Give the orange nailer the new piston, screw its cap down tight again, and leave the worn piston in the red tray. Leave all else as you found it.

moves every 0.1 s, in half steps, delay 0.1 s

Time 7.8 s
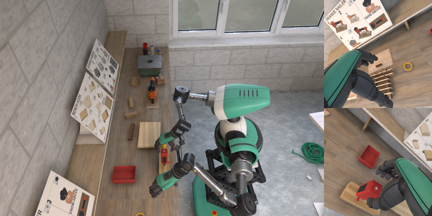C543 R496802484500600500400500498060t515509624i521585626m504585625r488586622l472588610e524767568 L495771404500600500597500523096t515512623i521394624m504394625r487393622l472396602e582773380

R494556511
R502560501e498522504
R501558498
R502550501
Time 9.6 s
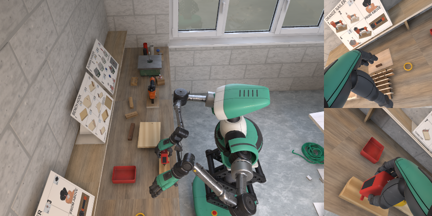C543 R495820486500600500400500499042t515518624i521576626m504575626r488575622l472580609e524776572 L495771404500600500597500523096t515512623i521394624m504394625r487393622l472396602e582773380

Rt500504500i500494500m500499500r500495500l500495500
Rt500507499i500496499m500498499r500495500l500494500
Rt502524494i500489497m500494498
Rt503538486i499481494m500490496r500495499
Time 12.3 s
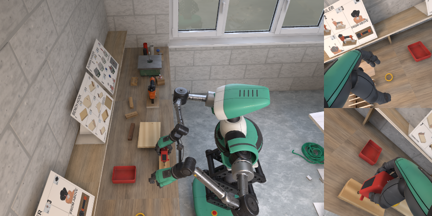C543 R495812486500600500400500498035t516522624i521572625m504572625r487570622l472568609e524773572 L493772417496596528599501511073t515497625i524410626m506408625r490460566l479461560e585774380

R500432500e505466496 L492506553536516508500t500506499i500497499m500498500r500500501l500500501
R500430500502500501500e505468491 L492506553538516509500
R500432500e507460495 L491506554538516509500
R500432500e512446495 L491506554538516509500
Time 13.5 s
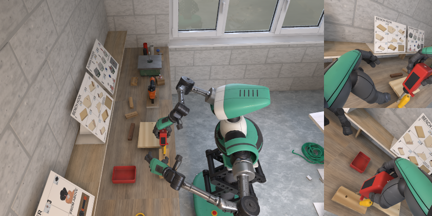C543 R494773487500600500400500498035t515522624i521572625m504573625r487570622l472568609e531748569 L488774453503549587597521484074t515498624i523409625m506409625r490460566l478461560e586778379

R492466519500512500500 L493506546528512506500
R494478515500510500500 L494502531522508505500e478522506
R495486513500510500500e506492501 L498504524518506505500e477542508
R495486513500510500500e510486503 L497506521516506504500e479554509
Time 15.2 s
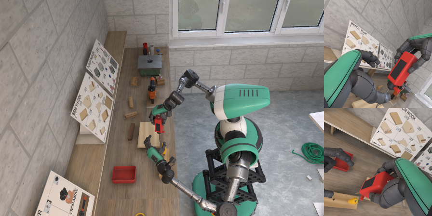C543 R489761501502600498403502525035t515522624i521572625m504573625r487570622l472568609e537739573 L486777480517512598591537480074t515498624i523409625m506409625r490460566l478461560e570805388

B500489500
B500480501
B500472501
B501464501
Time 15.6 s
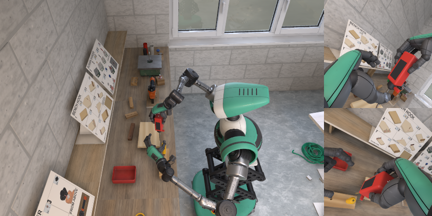C543 R489761505502600499403502525035t515522624i521572625m504573625r487570622l472568609e537739577 L486777484516511598591537480074t515498624i523409625m506409625r490460566l478461560e570805392

B501457501
B501450501
R501498503 B500444502
B501439502
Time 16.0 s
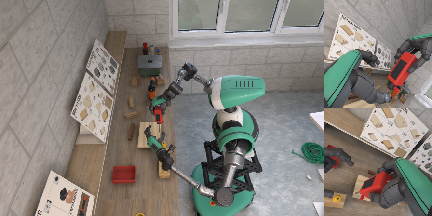C543 R488761523502600499403502524035t515522624i521572625m504573625r487570622l472568609e536739593 L486777502516512598591537481074t515498624i523409625m506409625r490460566l478461560e570805409

B501434502
B501430501
B500428502
B501426502
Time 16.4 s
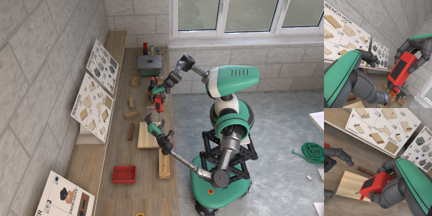C543 R488761549502600498403502524035t515522624i521572625m504573625r487570622l472568609e535739618 L485777528516512598591537481074t515498624i523409625m506409625r490460566l478461560e570805434

B501426502
B501426502
B501428502
B501430502
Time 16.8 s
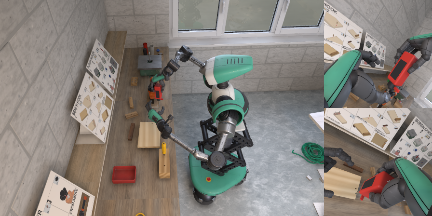C543 R487761578502600498403502523035t515522624i521572625m504573625r487570622l472568609e534739647 L484777557515512598591537482074t515498624i523409625m506409625r490460566l478461560e570805463

B501434502
B500438502
B500443501
B500449501
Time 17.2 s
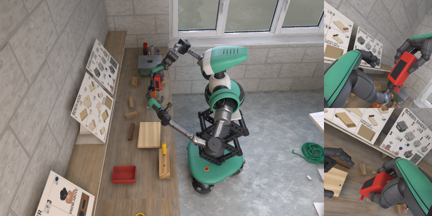C543 R486761604502600498403502523035t515522624i521572625m504573625r487570622l472568609e532739674 L484777583515512598591537482074t515498624i523409625m506409625r490460566l478461560e570805490

B501456501
B501464501
B500472501
B500480501
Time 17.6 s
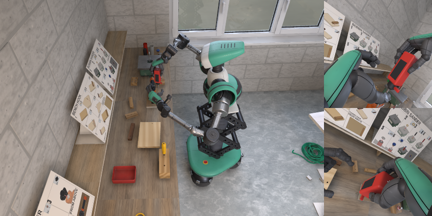C543 R485761620502600498403502523035t515522624i521572625m504573625r487570622l472568609e532739692 L483777600514512598591537482074t515498624i523409625m506409625r490460566l478461560e569805508

L503500495 B500488500
hold
hold
hold
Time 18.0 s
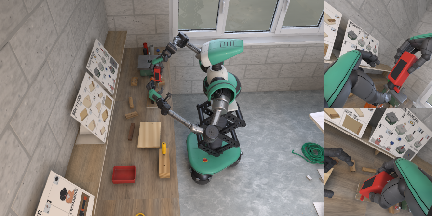C543 R485761624502600498403502523035t515522624i521572625m504573625r487570622l472568609e532739697 L483777604514512598591537482074t515498624i523409625m506409625r490460566l478461560e569805514

hold
hold
hold
hold
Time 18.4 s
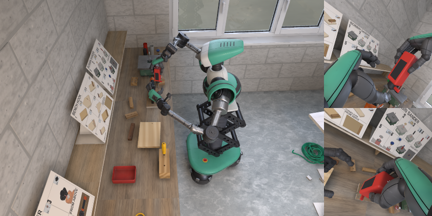C543 R485761624502600498403502523035t515522624i521572625m504573625r487570622l472568609e531739697 L483777603514512598591537482074t515498624i523409625m506409625r490460566l478461560e569805514

hold
L505500512
L507502529e492518511
L511504551e485530519
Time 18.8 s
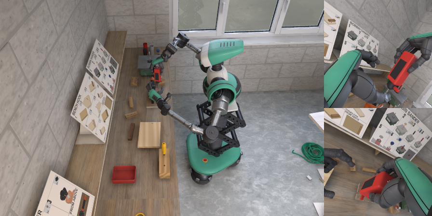C543 R485761624502600498403502523035t515522624i521572625m504573625r487570622l472568609e532739697 L484777606514512598591537482074t515498624i523409625m506409625r490460566l478461560e569806514

L511506563e480526521
L513506568
L511506563
Rt500539484i499476493m501487497r502492498 L509504550
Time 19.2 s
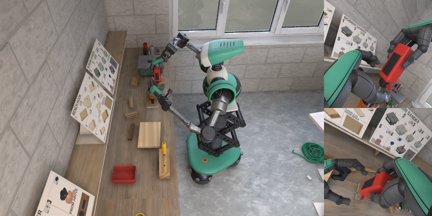C543 R485761624502600498403502523035t515522624i521572625m504573625r487570622l472568609e532739697 L486779619515512598591537482074t515498624i523409625m506409625r490460566l478461560e564810518

L507504538
L505502521
hold
hold
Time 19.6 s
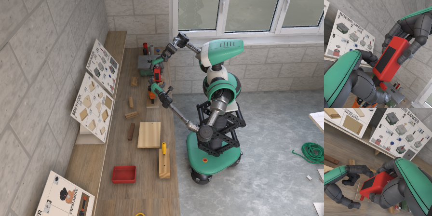C543 R485761624502600498403502523035t514521624i521572625m505572626r488570622l472568609e532739697 L487779624514512598591537482074t515498624i523409625m506409625r490460566l478461560e562810519

hold
hold
L502498501
Rt502540484
L502498501
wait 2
Lt500493500i500506500m500506500
Lt500488500i500512500m500511500
Rt503540484 Lt500487500i500513500m500512500
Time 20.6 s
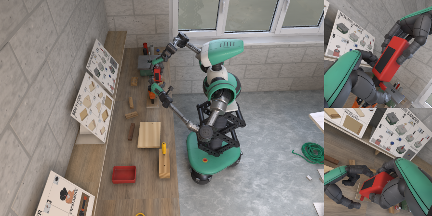C543 R485761624502600498403502523035t514521624i521572625m505572626r488570622l472568609e531739697 L487779624514512598591537482072t515497624i523410625m506410625r490460566l478461560e562809519

Lt500488500i500512500m500512500
Lt500501500i500499500m500512500
Lm500512500
Lt500495499i500503499m500501499
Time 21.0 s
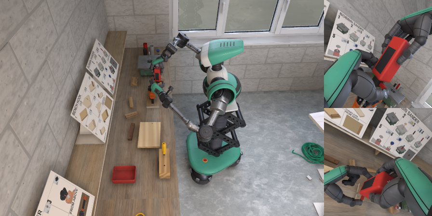C543 R485761624502600498403502523035t514521624i521572625m505572626r488570622l472568609e531739697 L487779624514512598591537482052t515489625i524418626m506425626r490460566l478461560e562809519

Lt500480498i500510500m500504498r500500498l501500498
Lt501470495i499514499m500508496r500500497
Lt501471495i499515499m500512496l501500497
Lt501476494i499519497m500516495r500500497
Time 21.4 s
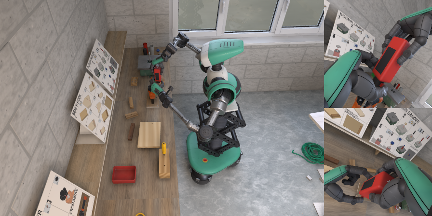C543 R486761624502600498403502523035t515521624i521572625m505572626r488570622l472568609e532739697 L487779624514512598591537482041t516480624i524420626m506426625r490460564l479461558e562809519

Lr500500497l501500497
Rt504541484m500488496r500492497 Lr500500497
Lt500475493r500500497l500500498
Lr500500497l500500498
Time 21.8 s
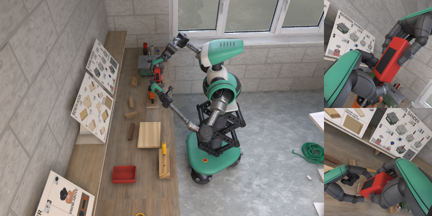C543 R486761624502600498403502522035t515521624i521571625m505572626r488570622l472568609e532739697 L487779624514512598591537482040t517479624i524421626m506428625r490460561l479461555e562809519

Lt500481496i499513498m500511497
Lt500494499i500505500m500504499r500500501l501500500
Lt500501500i500499500m500499500l500500501
Lt500501500i500499500
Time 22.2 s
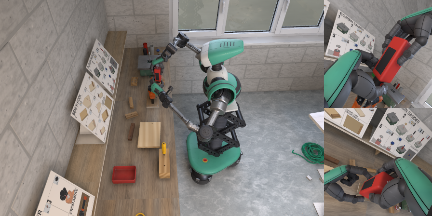C543 R486761624502600498403502522035t515521624i521571625m504572626r487569621l472568609e532739697 L487779624514512598591537482041t516480624i524421626m506427625r491460559l479460553e562809519

Lt500502500i500499500m500499500l500500501
Lt500502500i500499500m500499500
Lt500507500i500495500m500494499r500500501l501500501
Lt499512500i500489499m500486499r500500503l500500502
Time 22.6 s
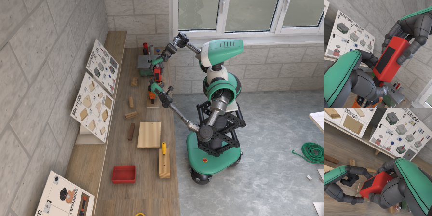C543 R485761624502600498403502523035t516521624i521571625m504572626r487569621l472568609e531739697 L487779624514512598591537482046t517482624i524418626m506425626r491460560l479461555e562809519

Lt499512500i500488499m500484499r499499503
Li500494500m500491500r499499503l500500502
Rr501494498 Li500501500m500498500r500500502l500500502
Li500505500r500500502
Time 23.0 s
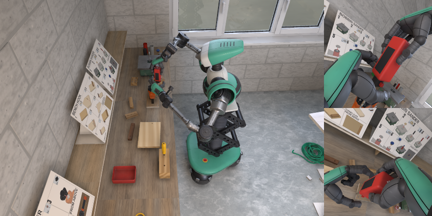C543 R485761624502600498403502523035t516521624i521571625m504572626r487569621l472568609e532739697 L487779624514512598591537482072t516494624i524406625m506409625r490460563l479461557e562809519

Lr500500502l500500502
hold
hold
L500498491
L499496481
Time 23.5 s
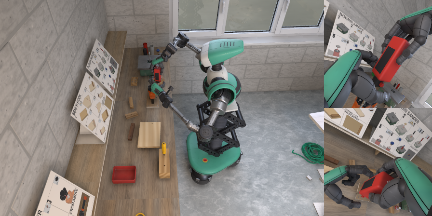C543 R485761624502600498403502523035t516521624i521571625m504572626r487569621l472568609e531739697 L487779624514512598591537482070t515495624i524410625m506410625r490460566l478461559e562809519

L496494461
L493494446
L489500441498500499500
R499498502 L487508449497498496500
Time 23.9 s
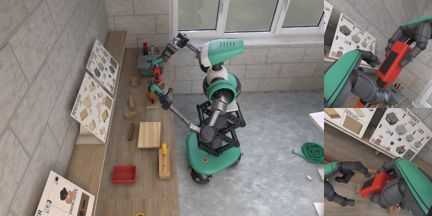C543 R485761624502600498403502523035t516521624i521571625m504572626r487569621l472568609e531739697 L486778615514512598591537482070t515495624i524411625m506410625r490460566l478461560e566810517

R493498510500494500500 L487514466491494491500
R481498522500486500500 L486518479484488484500
R467500539500476500500 L486522488479486480500
R456500556500468500500 L486528492477486479500
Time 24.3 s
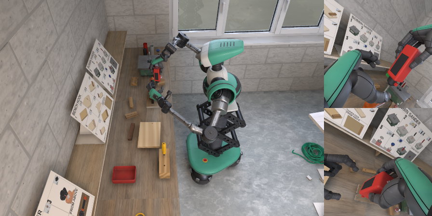C543 R484761625502600498402502518035t516521624i521571625m504572626r487569621l472568609e531740699 L483781609511517598594531484070t515495624i524411625m506410625r490460566l478461560e568806514

R447502564500462500500 L484532496477484479500
R445504563502460501500 L482532495479484480500e498446487
R452510556502464501500 L482532495479484480500
R462514545500470500500 L483532493479486480500
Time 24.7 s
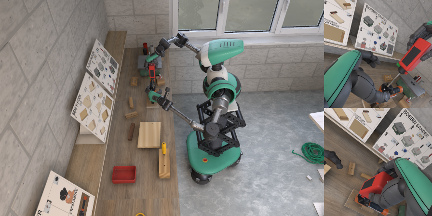C543 R472762638502600500400502490035t516521624i521571625m504572626r487569621l472568609e530748713 L479789607504531595599512492070t515495624i524411625m506410625r490460566l478461560e568792510

R476520528500482500500 L487526495483488481500
R491522513 L490520497487490486500
R502516501 L495510497492494493500
R503504499
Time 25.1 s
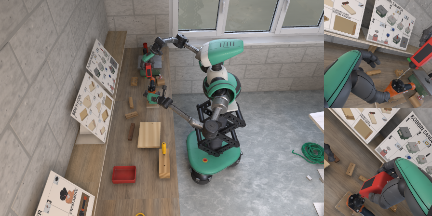C543 R468766643502600500402502479035t516521624i521571625m504572626r487569621l472568609e530751716 L476794606501541591600501498070t515495624i524411625m506410625r490460566l478461560e567790511

hold
Rt502541484r501495499 L502498501
hold
hold
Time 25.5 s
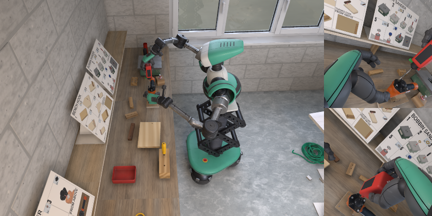C543 R468767643502600500402502480035t515521624i521571625m504572626r488570621l472568609e530751717 L476795606500542591600500499070t515495624i524411625m506410625r490460566l478461560e566790511

hold
R502496501
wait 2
R510504503e508496511
R517514507497498501500
R520520509
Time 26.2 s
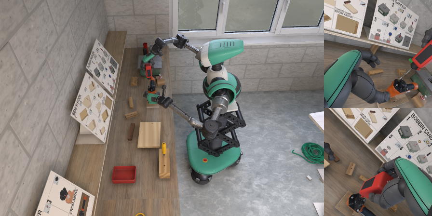C543 R469768644502600500402502480035t515521624i521571625m504572626r488570621l472568609e531751719 L476795606500542591600501499070t515495624i524411625m506410625r490460566l478461560e566790511

R516522509
R509512505
hold
hold
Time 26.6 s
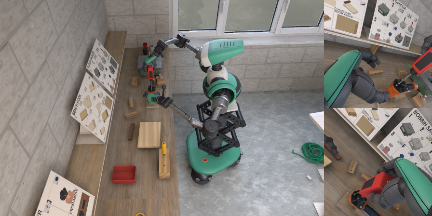C543 R471772645502600499402501479035t515521624i521571625m504572626r488570621l472568609e532753722 L476795606500542591600501499070t515495624i524411625m506410625r490460566l478461560e566790511

R503500499
R503502499
R502506501
R500508500
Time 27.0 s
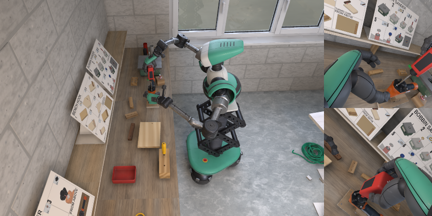C543 R472772645502600499402502479035t515521624i521571625m504572626r488570621l472568609e532754722 L476795606500542591600501499070t515495624i524411625m506410625r490460566l478461560e566790511

R500510500
R500510500
R502514501
R502520501
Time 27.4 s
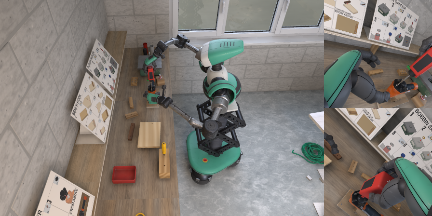C543 R472774645501600499402501479035t515521624i521571625m504572625r488570621l472568609e532754722 L476794606500542591600501499070t515495624i524411625m506410625r490460566l478461560e566790511

R500522500
hold
hold
Rt504541484m500488496r500495499
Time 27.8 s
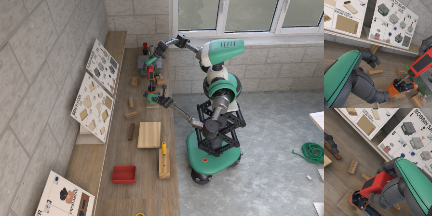C543 R472774645501600499402500479035t515521624i521571625m504572625r488570621l472568609e532755723 L476794606500542591600501499070t515495624i524411625m506410625r490460566l478461560e566790511

hold
hold
hold
hold
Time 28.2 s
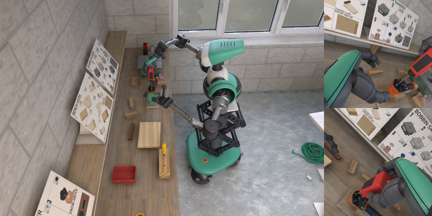C543 R472774645501600499402500479035t517521624i520572625m504571625r487569621l472568609e532755722 L476794606500542591600501499070t515495624i524411625m506410625r490460566l478461560e566790511

hold
hold
hold
hold
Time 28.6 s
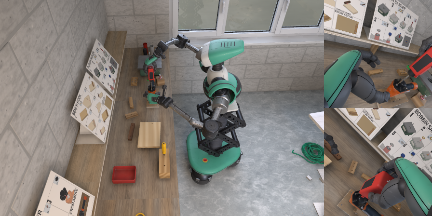C543 R472774645501600498402500479035t517521624i520572625m504571625r487569621l472568609e532755722 L476794606500542591600501499070t515495624i524411625m506410625r490460566l478461560e566790511

hold
hold
hold
hold
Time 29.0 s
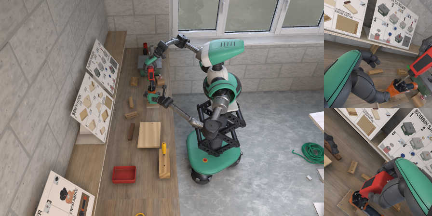C543 R472774645501600498402500479035t517521624i520572625m504571625r487568621l472568609e532755722 L476794606500542591600501499070t515495624i524411625m506410625r490460566l478461560e566790511

hold
hold
hold
hold
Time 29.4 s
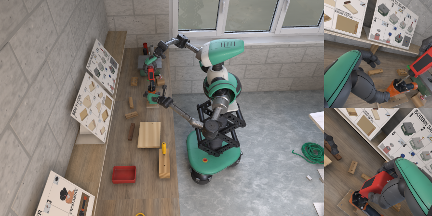C543 R472774645501600498402500479035t517521624i520572625m504571625r487568621l472568609e532755722 L476794606500542591600501499070t515495624i524411625m506410625r490460566l478461560e566790511

hold
hold
hold
hold
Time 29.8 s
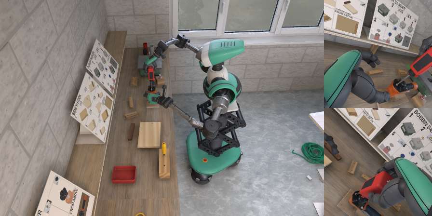C543 R472773645501600498402500479035t517521624i520572625m504571625r487568621l472568609e532754722 L476794606500542591600501499070t515495624i524411625m506410625r490460566l478461560e566790511

hold
hold
hold
hold
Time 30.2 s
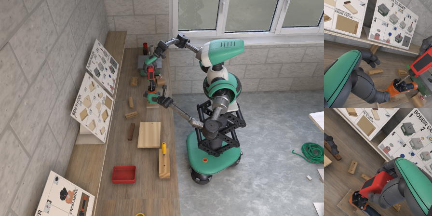C543 R472773645500600498402500479035t517521624i520572625m504571625r487568621l472568609e532754722 L476794606500542591600501499070t515495624i524411625m506410625r490460566l478461560e566790511

hold
hold
hold
hold
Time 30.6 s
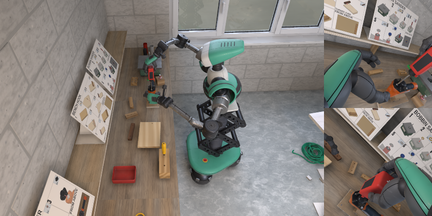C543 R472773645500600498402500479035t517521624i520572625m504571625r487568621l472568609e532754722 L476794606500542591600501499070t515495624i524411625m506410625r490460566l478461560e566790511

hold
hold
hold
hold
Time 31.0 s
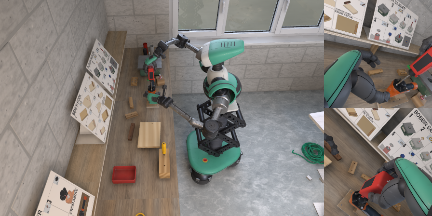C543 R472773645500600498402500479035t517521624i520572625m504571625r487568621l472568609e532754722 L476794606500542591600501499070t515495624i524411625m506410625r490460566l478461560e566790511

hold
hold
hold
hold
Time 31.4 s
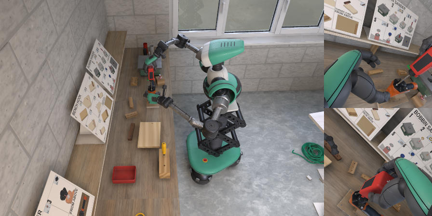C543 R472773645500600498402500479035t517521624i520572625m504571625r487568621l472568609e532754722 L476794606500542591600501499070t515495624i524411625m506410625r490460566l478461560e566790511

hold
R496516503
R496506503
R497492501
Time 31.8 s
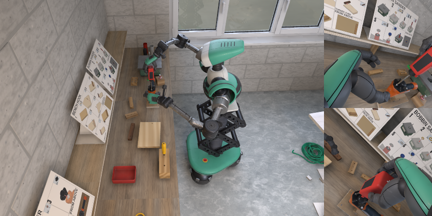C543 R472773645501600499402500479035t517521624i520572625m504571625r487568621l472568609e532754722 L476794606500542591600501499070t515495624i524411625m506410625r490460566l478461560e566790511

R497476501
R497456505
R498444512
R489460533e511484506
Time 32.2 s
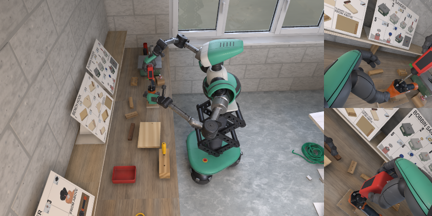C543 R471769645502600499402502479035t517521624i520572626m504571625r487569621l472568609e532753721 L475795606500542591600501499070t515495624i524411625m506410625r490460566l478461560e566790511

R479482550500502500500
R472500560
R475506555
R485514535
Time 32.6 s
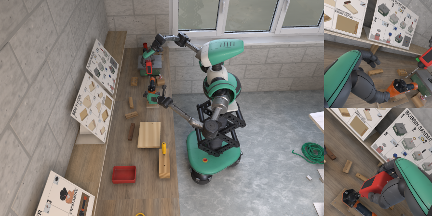C543 R468764654502600499402502480035t517521624i520572626m504571625r487569621l472568609e534752724 L476794606500542591600501499070t515495624i524411625m506410625r490460566l478461560e566790511

R496520516
R502514501
hold
hold
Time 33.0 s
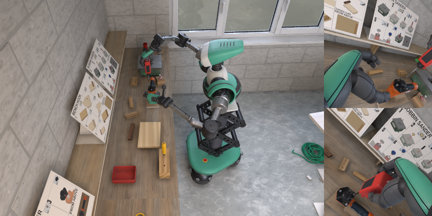C543 R466768658502600499402502480035t517521624i520572626m504571625r487569621l472568609e534755727 L476794606500542591600501499070t515495624i524411625m506410625r490460566l478461560e566790511

hold
R500506500
R499514502
R499520502
R500516500
